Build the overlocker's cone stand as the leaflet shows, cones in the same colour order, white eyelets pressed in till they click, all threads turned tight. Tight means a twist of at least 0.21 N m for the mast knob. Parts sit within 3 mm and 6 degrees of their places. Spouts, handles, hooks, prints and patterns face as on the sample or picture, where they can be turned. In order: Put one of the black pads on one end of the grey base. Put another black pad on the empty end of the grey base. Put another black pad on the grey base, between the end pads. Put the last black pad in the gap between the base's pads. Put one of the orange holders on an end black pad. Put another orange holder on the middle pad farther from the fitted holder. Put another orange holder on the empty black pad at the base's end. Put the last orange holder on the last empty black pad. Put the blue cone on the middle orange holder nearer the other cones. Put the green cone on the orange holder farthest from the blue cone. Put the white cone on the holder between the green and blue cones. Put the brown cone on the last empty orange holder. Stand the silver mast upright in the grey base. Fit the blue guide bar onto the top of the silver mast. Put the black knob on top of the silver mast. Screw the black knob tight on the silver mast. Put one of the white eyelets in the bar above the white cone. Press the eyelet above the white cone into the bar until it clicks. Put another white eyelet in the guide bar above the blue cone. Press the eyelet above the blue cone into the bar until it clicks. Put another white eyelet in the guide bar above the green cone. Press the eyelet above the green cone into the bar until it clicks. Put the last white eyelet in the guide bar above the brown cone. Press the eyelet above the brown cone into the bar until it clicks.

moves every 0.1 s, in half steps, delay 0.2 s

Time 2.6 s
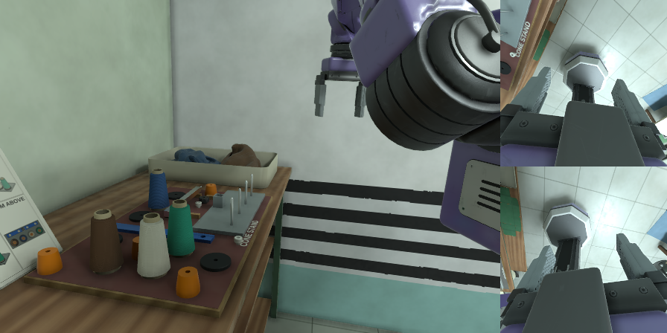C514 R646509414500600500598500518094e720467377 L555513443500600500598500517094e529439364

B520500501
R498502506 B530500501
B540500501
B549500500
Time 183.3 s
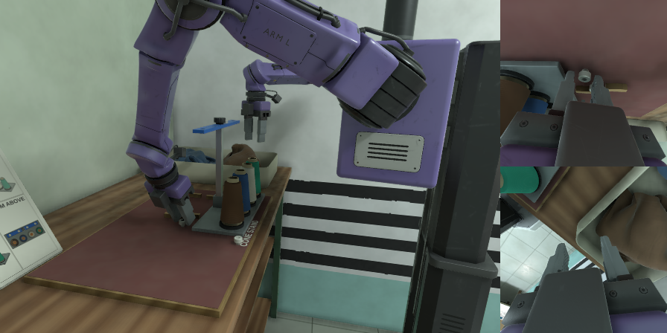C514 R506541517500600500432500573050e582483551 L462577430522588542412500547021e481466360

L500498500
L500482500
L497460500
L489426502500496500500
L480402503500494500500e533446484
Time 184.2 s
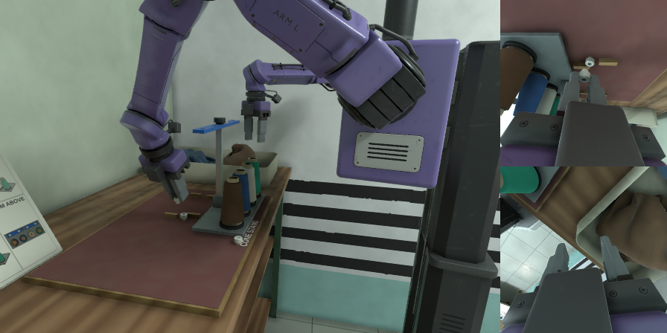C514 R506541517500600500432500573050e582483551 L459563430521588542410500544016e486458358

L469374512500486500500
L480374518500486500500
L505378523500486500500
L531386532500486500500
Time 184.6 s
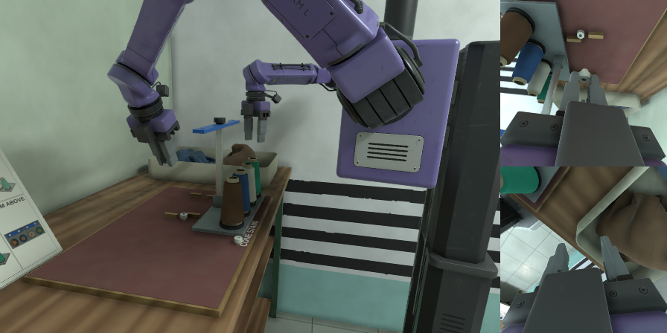C514 R506541517500600500432500573050e582483551 L452539432517588544407500536016e493449356

L564404538500486500500
L586424542500486500500e568450497
L603446541501488498500
L605464538501490498500
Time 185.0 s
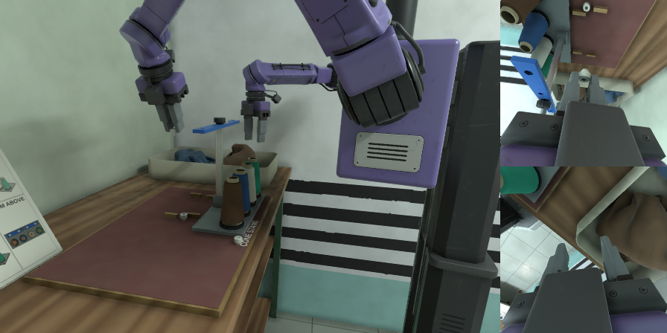C514 R506541517500600500432500573050e582483551 L456522436514588545404500530016e503440357

L592478533501492498500
L569488524
L541494515
hold
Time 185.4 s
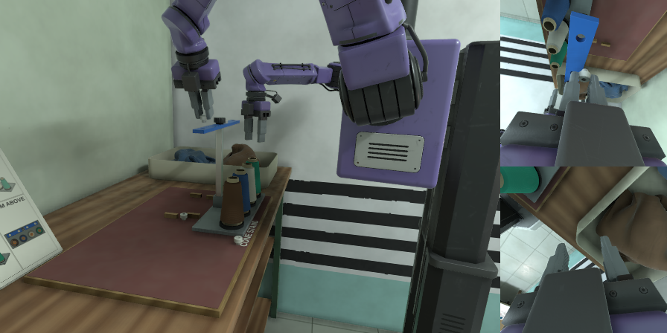C514 R506541517500600500432500573050e582483551 L474515443510588546403500523016e514433356

hold
hold
hold
hold
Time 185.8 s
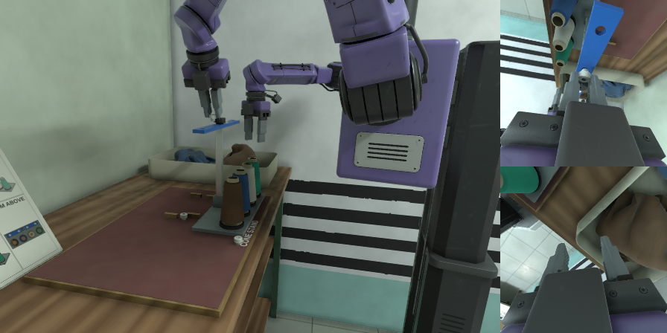C514 R506541517500600500432500573050e582483551 L478514445511588546402500522016e517431357

L502502511
L504506522
L504510525
L503512520
L502512511
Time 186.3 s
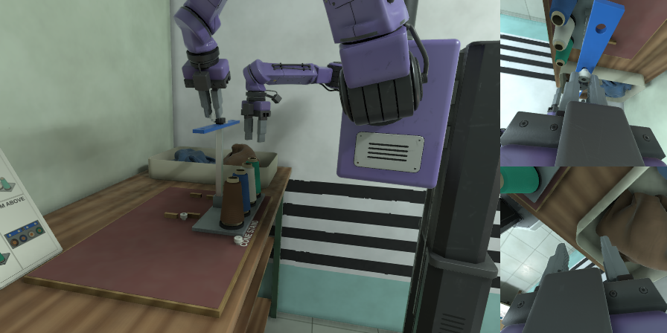C514 R506541517500600500432500573050e582483551 L478514446511588546403500522016e516431358

L499514504
L500516500
L500518500
hold
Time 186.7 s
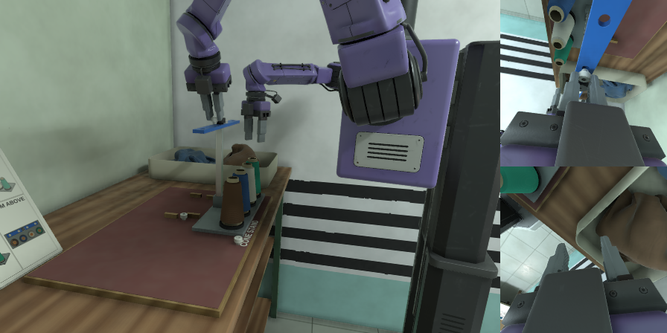C514 R506541517500600500432500573050e582483551 L479516449511588546403500522016e515432360

hold
hold
hold
L501502498500500500510
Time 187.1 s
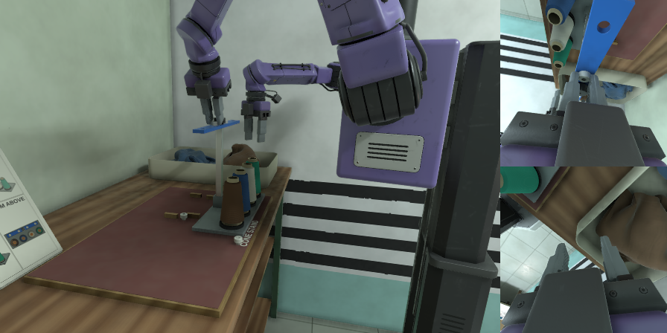C514 R506541517500600500432500573050e582483551 L479519449511588546403500522016e514432361

L500502500500500500509
hold
hold
L501498498492500501500
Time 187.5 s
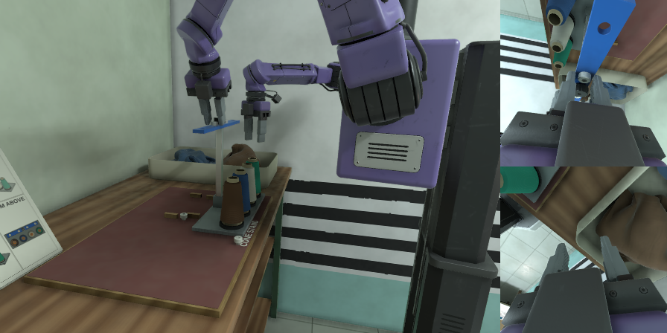C514 R506541517500600500432500573050e582483551 L479519449511588546403500522025e514432361

L500498497479500505500
L498496496468500507500
L498494496461500509500
L501494496459500510500
L499494494457500509500
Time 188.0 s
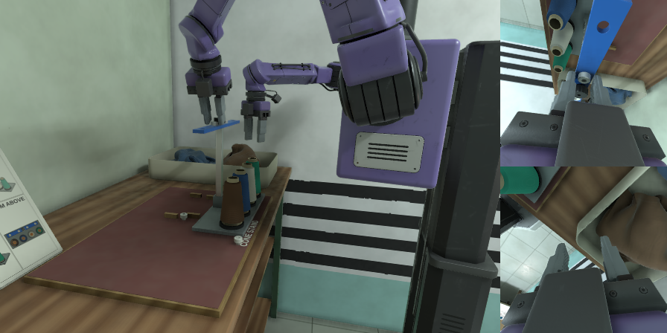C514 R506541517500600500432500573050e582483551 L479519448509592538403500522025e517430366

L499494494457500509500
L497492493459500510500
L499494494467500508500e521506554
L500494497479500505500
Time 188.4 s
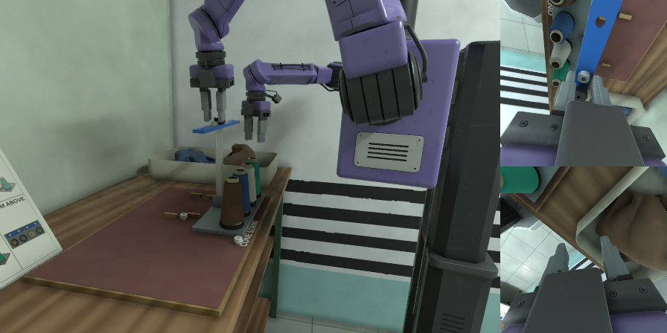C514 R506541517500600500432500573050e582483551 L478518447504599515402500522025e524429379

hold
hold
hold
hold
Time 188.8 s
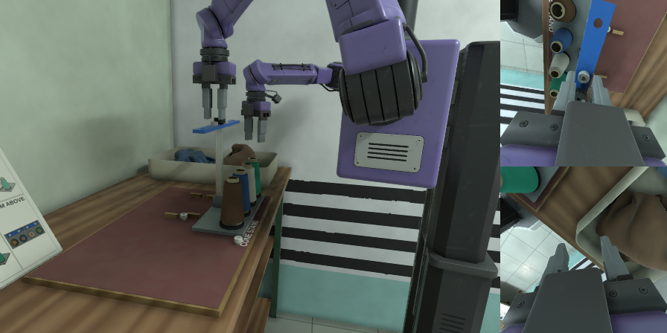C514 R506541517500600500432500573050e582483551 L478517447500600500402500522025e527429386

L500498500500500500475
hold
hold
hold
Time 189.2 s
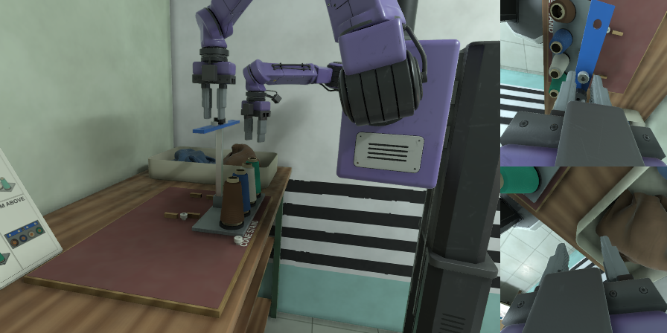C514 R506541517500600500432500573050e582483551 L478517447500600500402500522025e526429386

L500504500
L500510500
L500516500
L501520498
L501520498
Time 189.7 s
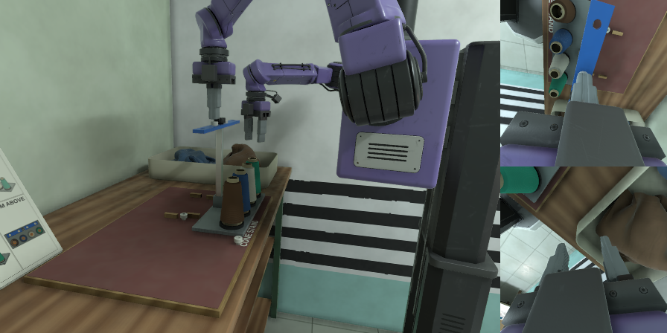C514 R506541517500600500432500573050e582483551 L478517447500600500402500522000e526429386

L501522498
L500526500
hold
hold
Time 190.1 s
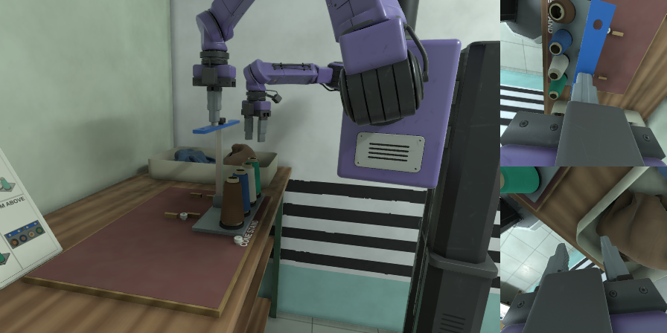C514 R506541517500600500432500573050e582483551 L478519446500600500402500522000e526430387

hold
R502490518 L500504503
R509474539 L500486503
R520452566 L501466498
R528438581 L501450488
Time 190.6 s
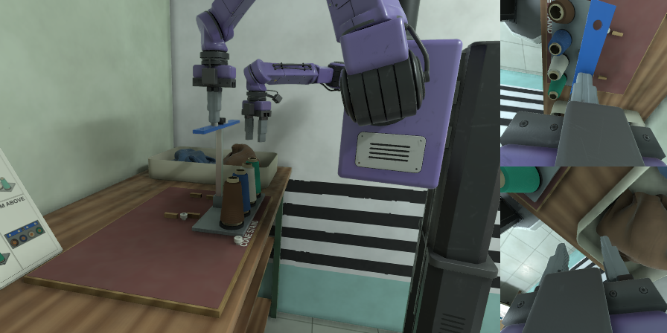C514 R506541517500600500432500573050e582483551 L478519446500600500402500522000e526430387

R531440576 L503448451503502500500
R526452560 L503460414506504499534e499482398
R514472535 L499478384508508496500e468496342
R504486515 L498496371511510495500e438522304
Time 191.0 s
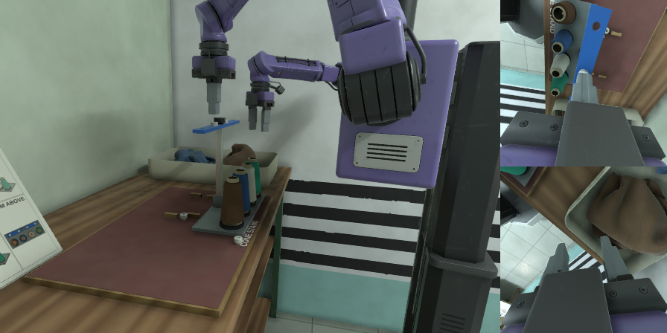C514 R510532529500600499432500573050e591483552 L478512445500600500403500522000e528428384

L501516368511512495500e428552291
L508536375511512495500e432580299
L519564398511512495500e445590333
L529590422511512495500e457590371
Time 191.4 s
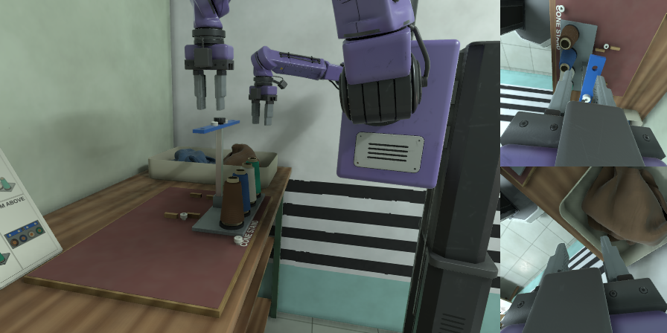C514 R512528533500600500432500573050e593483552 L478510425502600506404501527034e521430355

L534610453511512495500e463574414
L539622473511512495500e464562447
L540626489512514496500e462552471
L541628495512514496500e460548484
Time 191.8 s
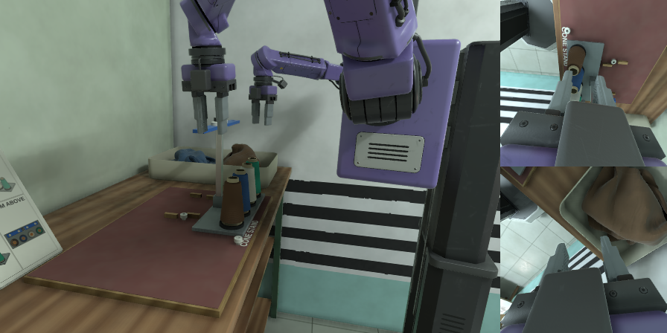C514 R512528533500600500432500573050e593482552 L482523410506599513406501534034e513444330

L541626495512512496500e456546493
L541626495511510495500e453544501
L539624493511510495500e450542508
L538620495510510497500e448540517
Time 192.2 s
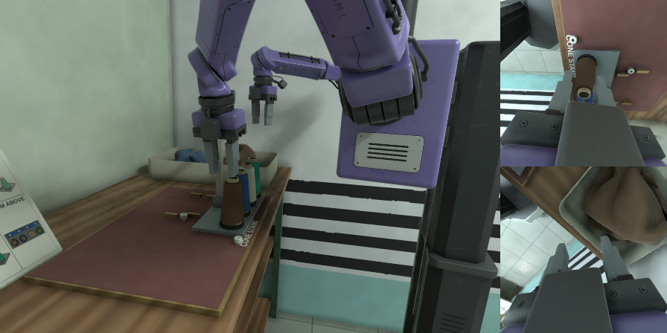C514 R512528533500600500432500573050e593483552 L487542408509598518408501540034e506453327

L531600495508508499500
L525574496
L514542498503502500500
hold
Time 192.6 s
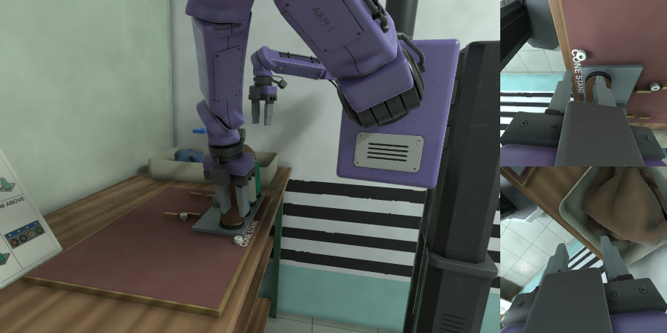C514 R512528533500600500432500573050e593482552 L494565407513596523411501546034e497460329

hold
hold
L497516498
L493532495e483516510
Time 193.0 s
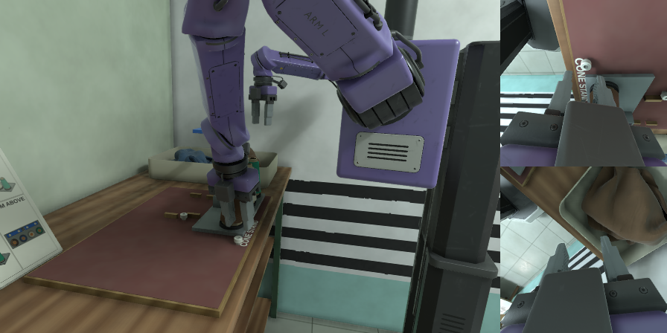C514 R512528533500600500432500573050e593482552 L496570407513596524412500547034e495461331

L495544494e477520515
L498544496e476520517
L498530499
L500518500
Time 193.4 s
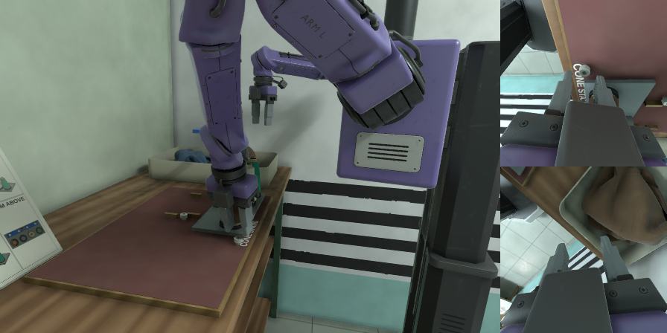C514 R512528533500600500432500573050e593483552 L495574406513596524412500547034e493463333

hold
hold
hold
R500500500 L500500500500500500475
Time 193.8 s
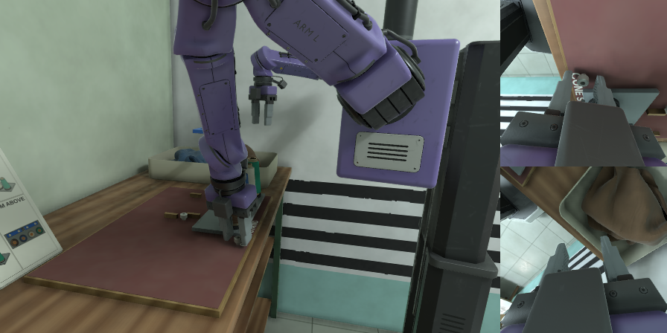C514 R512528533500600500432500573050e593482552 L495578406513596524412500547034e490464335

hold
hold
hold
L500496500
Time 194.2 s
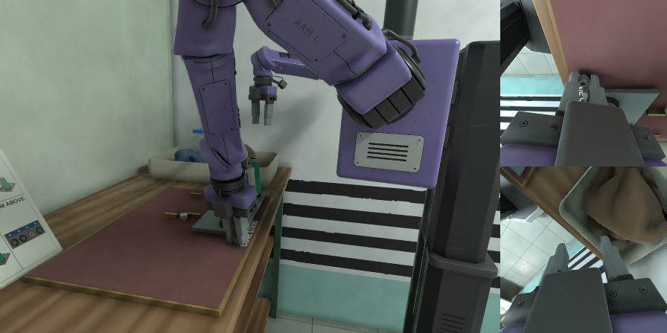C514 R512528533500600500432500573050e593482552 L495578406513596524412500547017e490464335

L500478500
L497452500
L489418502500506500500e545480454
L482390504500514500500e556482442
L474372506500522500500e556488442
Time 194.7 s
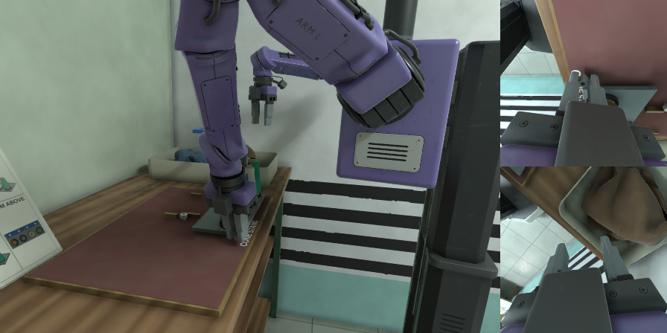C514 R512528533500600500432500573050e593482552 L495576406513596524411500546017e492463334

L468364507500528500500e549488456
L465362507500530500500e539486473
L463362508500532497500e529482486
L463362508500534497500e516490492
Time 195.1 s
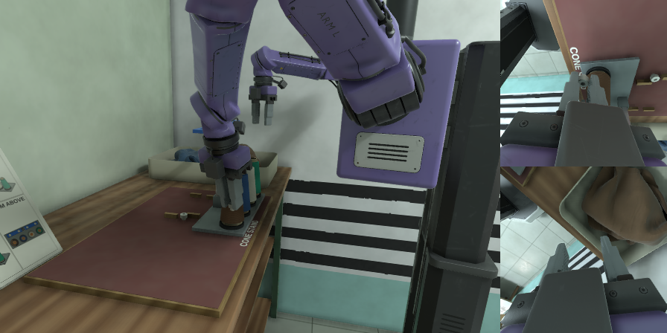C514 R512528533500600500432500573050e593482552 L491556407515596523416500555017e501460324

L463362511501536498500e500502497
L464364519500536500500e488496513
L465372532500536500500e482476539
L471390561498538499500e475452576
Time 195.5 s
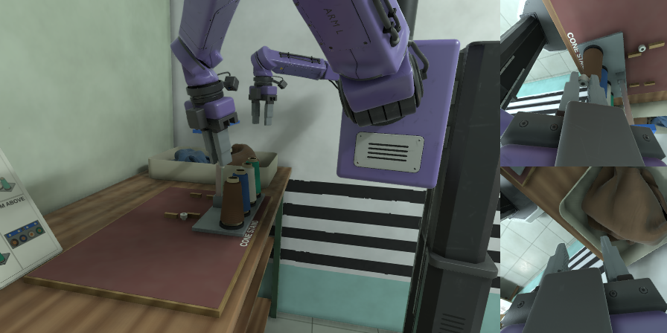C514 R512528533500600500432500573050e593482552 L485533408519596520428500569017e505459322

L479412591500538500500e467442604
L491444619500538500500e459448626
L500472635500538500500
L507492642501538498500
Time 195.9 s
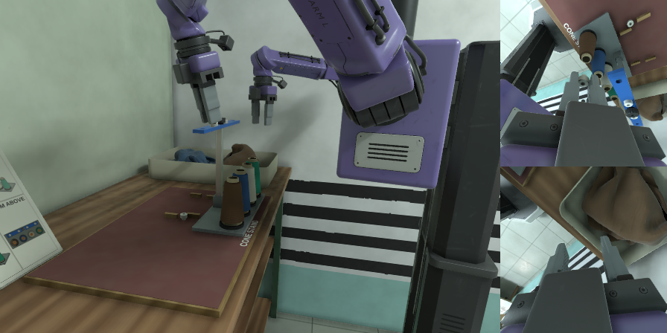C514 R512528533500600500432500573050e593482552 L480514416523596515444500583017e501453332

L508500643503538500500
L510500645503536500500
L510502645502534501500
L510502645502532501500
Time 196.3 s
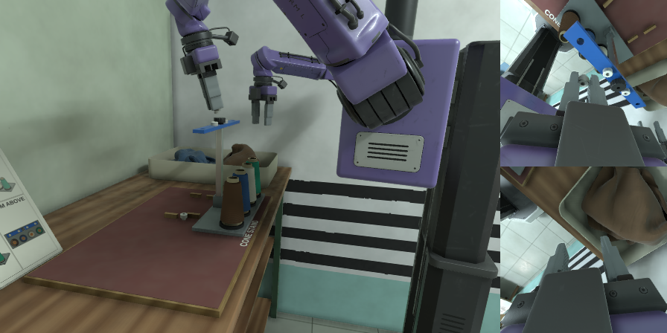C514 R512528533500600500432500573050e593482552 L480510436526596510461501592017e495447355

L508504643502530501500e493536647
L509508642503528500500
L508514633503526500500
L507524608503520500500
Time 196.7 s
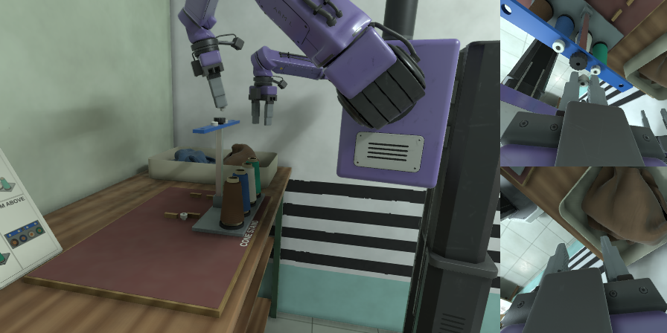C514 R512528533500600500432500573050e593482552 L482510462527596504482501598017e493449380

L506530578502514501500
L504526542
hold
hold
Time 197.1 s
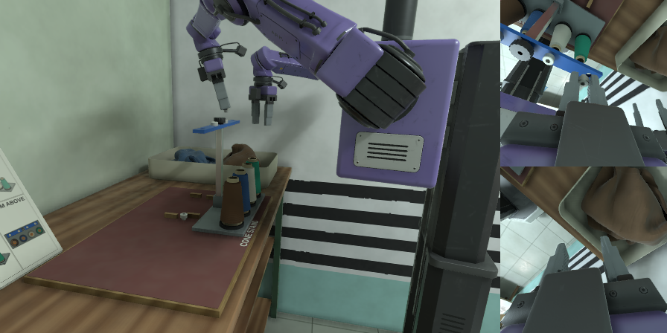C514 R512529534500600500432500573050e593482552 L483513481528596501495500600017e495457401

hold
hold
hold
L513504499
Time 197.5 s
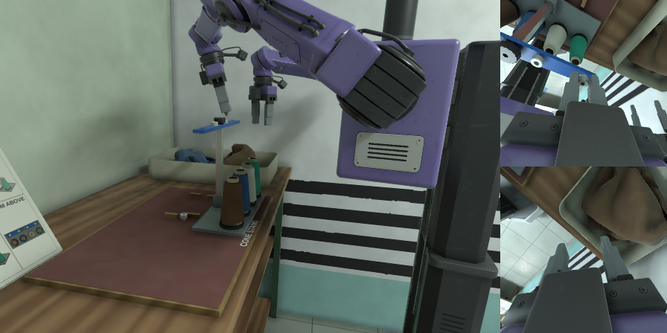C514 R512528533500600500432500573050e593482552 L483515483528596501496500600017e496459403

L524506497
L528510498
L524510497
L514514500
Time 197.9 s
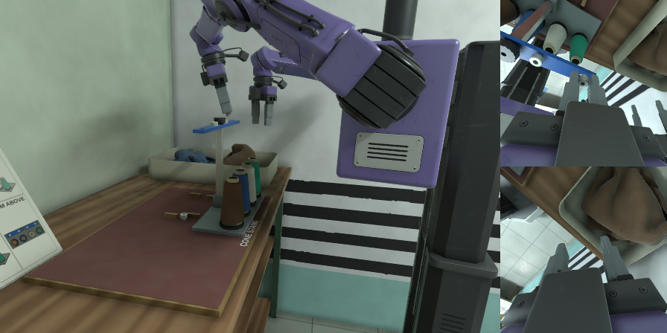C514 R512529533500600500432500573050e593482552 L485515483528596501496500600017e496458403

L506516499
L503518500
L500518500e491510499
L500512500
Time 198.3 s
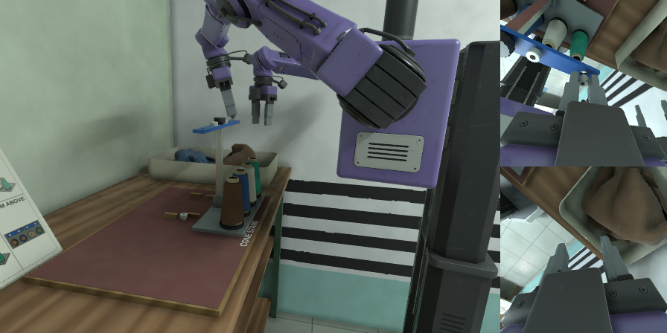C514 R512528533500600500432500573050e593482552 L488517483528596501496500600017e496457402

hold
hold
hold
L501500498500500500510
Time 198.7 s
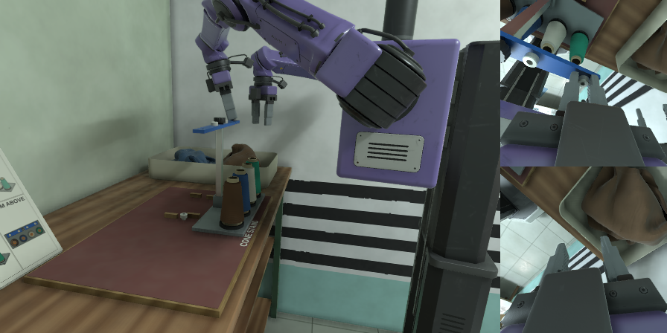C514 R512528533500600500432500573050e593482552 L488520483528596501496500600017e495459402

L501500498500500500508
hold
hold
L500498500501500506500
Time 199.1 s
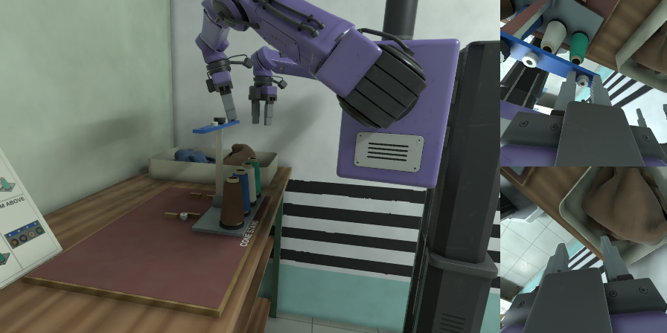C514 R512528533500600500432500573050e593482552 L488520483528596501496500600025e495459402

L500496500500500514500
L500494500500500524500
L501490498498500530500
L501490498498500533500
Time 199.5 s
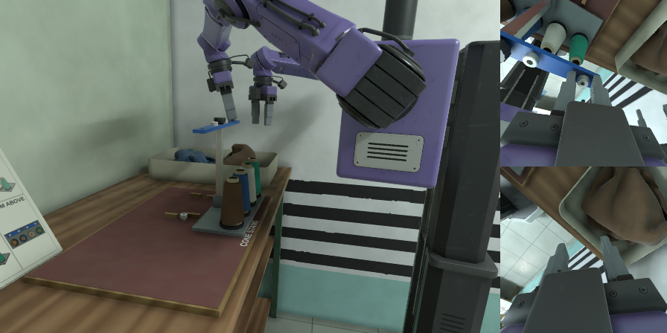C514 R512528533500600500432500573050e593482552 L488519483523597501496500600025e495458401

L501490498498500533500
L500492500499500526500
L500492500498500516500
hold
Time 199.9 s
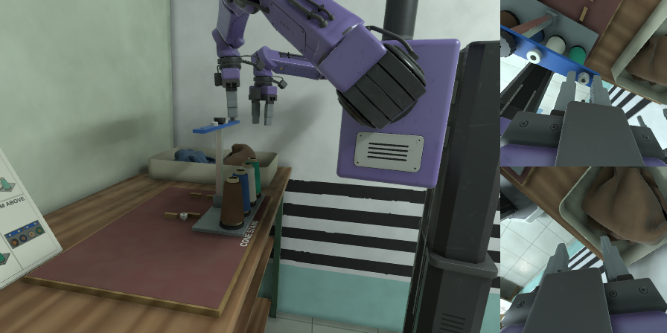C514 R512528533500600500432500573050e593482552 L488518483505600501496500600025e501451401

hold
hold
L500500500500500500475
hold
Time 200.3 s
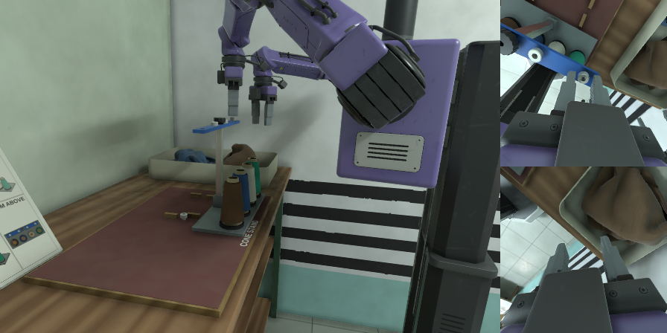C514 R512528533500600500432500573050e593482552 L488517483500600500496500600025e503449401

hold
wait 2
L501506498
L501514498
L500520500
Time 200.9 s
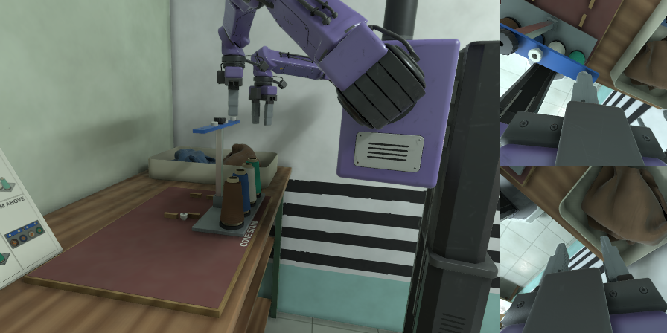C514 R512528533500600500432500573050e593482552 L488517483500600500496500600000e503449402

L500522500
L500524500
L498528496
L496528495e490512500
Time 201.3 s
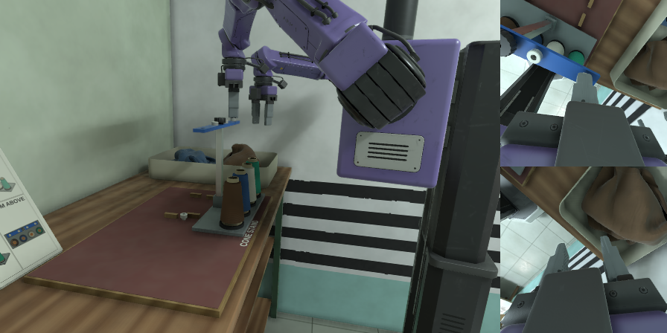C514 R512528533500600500432500573050e593482552 L489519484500600500496500600000e503449402

hold
hold
L494524491
hold
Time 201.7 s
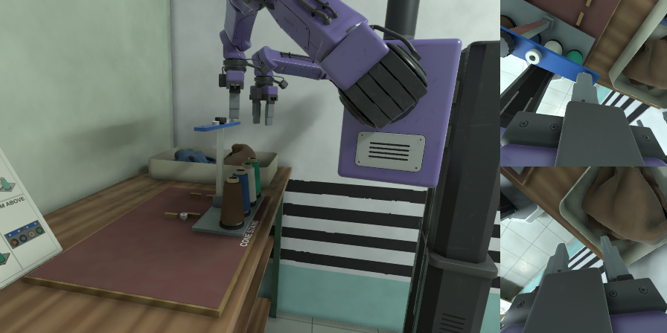C514 R513528534500600500432500573050e593482552 L489519484500600501496499600000e502450402

hold
L494504488
L494484488
L485468487
L472464487500500497500
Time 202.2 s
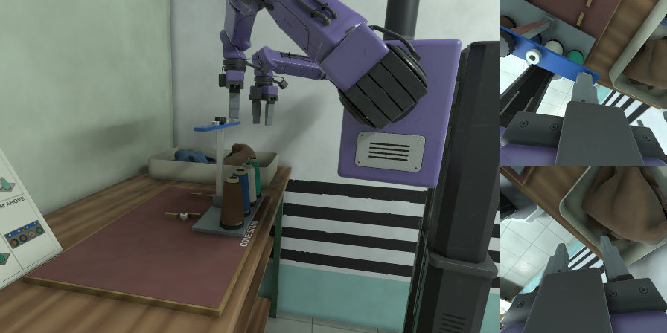C514 R513528534500600500432500573050e593482552 L489519484500600501496499600000e502450402

L445484481502498494500
L415518471503494490534
L393550463502492484500e440554481
L383568461502490480500
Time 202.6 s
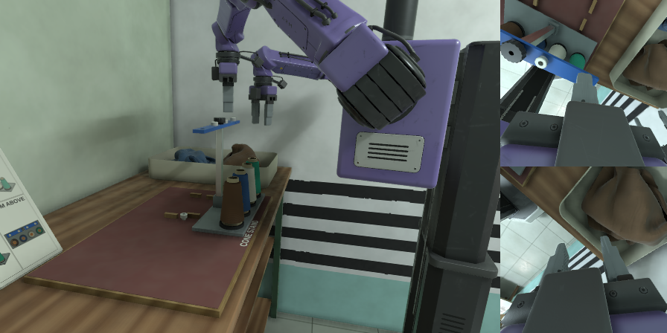C514 R512528533500600500432500573050e593482552 L485515482501600500495500600000e502449400

L388578457503488478500
L399584452505486476500
L419590442505486476500
L436598432506486475500
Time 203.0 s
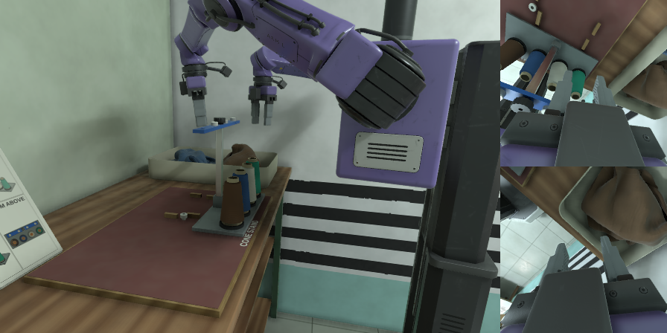C514 R512528533500600500432500573050e593482552 L464526475514599502489499599034e492459398

L460604422506486475500e451558441
L480606414506486475500e455552429
L503606409505486476500e462542419
L519604408505488476500e469540416
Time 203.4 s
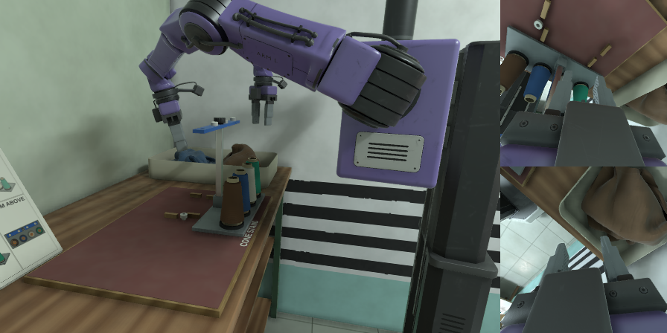C514 R512528533500600500432500573050e593482552 L454542464528596507481498598034e483470392

L535602407503488478500e474536415
L539594410502490480500e482534418
L539578425502492484500
L531558443503494490500
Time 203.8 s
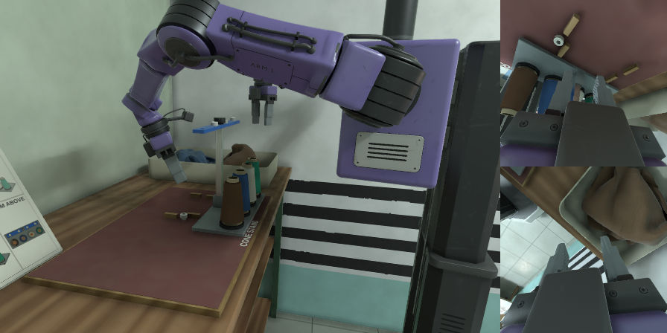C514 R512528533500600500432500573050e593482552 L457560448540591512474499596034e477477378

L520534468
hold
L505504496
hold
